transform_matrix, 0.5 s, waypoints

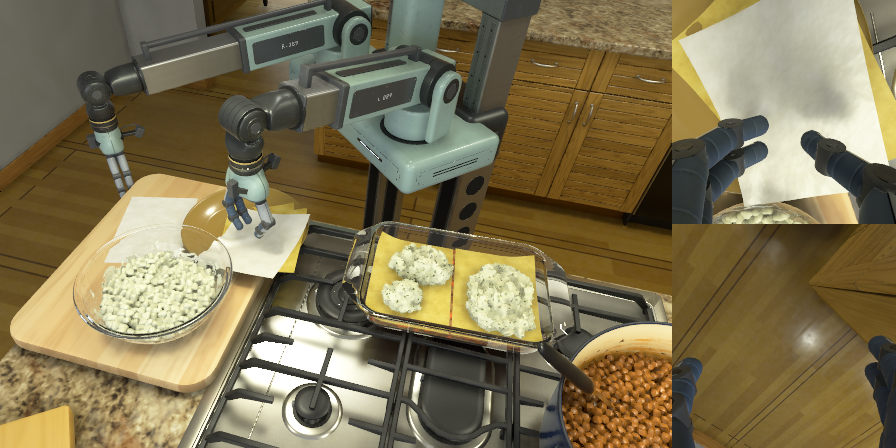R 683 -170 896, 0 0 -100, 0 100 0, 126, tips 0 -75 146, 12 74 147, -12 74 147. L 512 279 1023, 0 -5 -100, -35 94 -4, 25, tips 0 22 146, 12 -20 146, -12 -20 147. Camera 767 990 1714, -40 -62 -67, -86 50 4
right matrix: -1.000 0.000 0.000 0.683 0.000 1.000 0.000 -0.170 0.000 0.000 -1.000 0.896; gripper: 0.126; thumb: 0.000 -0.075 0.146; index: 0.012 0.074 0.147; middle: -0.012 0.074 0.147
left matrix: -0.937 -0.349 -0.001 0.512 -0.349 0.936 -0.046 0.279 0.017 -0.042 -0.999 1.023; gripper: 0.025; thumb: 0.000 0.022 0.146; index: 0.012 -0.020 0.146; middle: -0.012 -0.020 0.147

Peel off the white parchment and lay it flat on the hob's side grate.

left matrix: -0.991 0.125 -0.040 0.529 0.131 0.949 -0.287 0.350 0.003 -0.290 -0.957 1.051; index: 0.012 -0.021 0.147; middle: -0.012 -0.021 0.147
